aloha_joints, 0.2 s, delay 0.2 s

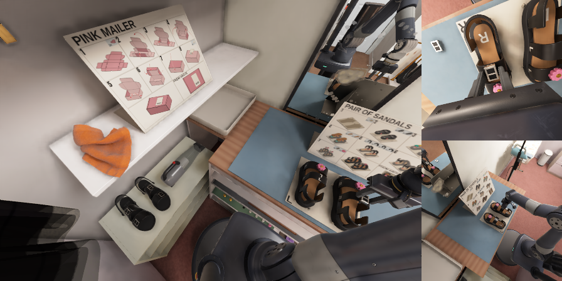R joints 28 36 85 0 59 -27, 468 -216 136, 0 1 -100, 2 100 1, 32. Torso joints 511. Base. Camera 1 195 707, 48 34 -81, 58 -82 0
[0.489, 0.627, 1.485, 0.004, 1.033, -0.473, 0.29, 0.511, 0.000, 0.000, 0.000]

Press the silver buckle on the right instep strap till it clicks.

[0.490, 0.606, 1.475, 0.004, 1.064, -0.474, 0.29, 0.511, 0.000, 0.000, 0.000]
